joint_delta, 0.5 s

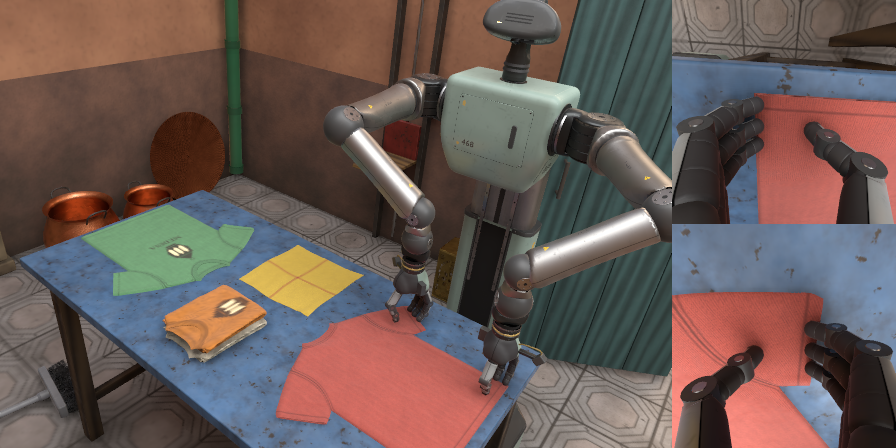R joints 90 8 -123 105 -57 -9 30, 400 -22 822, 0 0 -100, -90 43 0, 40, tips 0 -30 145, 23 28 146, 0 28 146, -23 28 146. L joints 89 43 -123 104 -57 -8 -32, 466 258 819, 0 0 -100, 100 -1 0, 39, tips 0 29 145, 23 -28 147, 0 -28 147, -23 -28 147. Torso joints 792. Base. Camera 1434 511 1716, -70 -53 -48, -63 77 6

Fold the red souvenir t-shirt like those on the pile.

R498499499498501499499486t500508500i500493500m500493500r500493500 L498499499498502501498487t500494500i500508500m500508500r500508500 B500500500
